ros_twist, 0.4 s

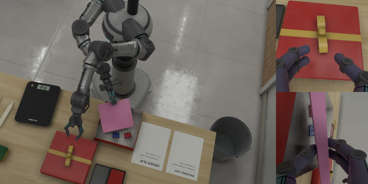R 246 314 89, 15 93 -34, 5 34 94, 7, tips 0 -9 96, 8 9 97, -8 9 96. L 481 382 118, 48 49 -73, 71 -71 0, 28, tips 0 20 96, 8 -19 97, -8 -19 97. Camera 545 832 1394, -29 -35 -89, -86 50 9

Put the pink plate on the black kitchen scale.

right_twist: {linear: {x: -0.003, y: -0.021, z: 0.012}, angular: {x: 0.01, y: -0.01, z: 0.00}}
right_gripper: {position: 0.000}
right_thumb: {thumb_x: 0.000, thumb_y: 0.000, thumb_z: 0.000}
right_index: {index_x: 0.000, index_y: 0.000, index_z: 0.000}
right_middle: {middle_x: 0.000, middle_y: 0.000, middle_z: 0.000}
left_twist: {linear: {x: 0.000, y: 0.000, z: 0.000}, angular: {x: 0.00, y: 0.00, z: 0.00}}
left_gripper: {position: 0.028}
left_thumb: {thumb_x: 0.000, thumb_y: 0.000, thumb_z: 0.000}
left_index: {index_x: 0.000, index_y: 0.000, index_z: 0.000}
left_middle: {middle_x: 0.000, middle_y: 0.000, middle_z: 0.000}
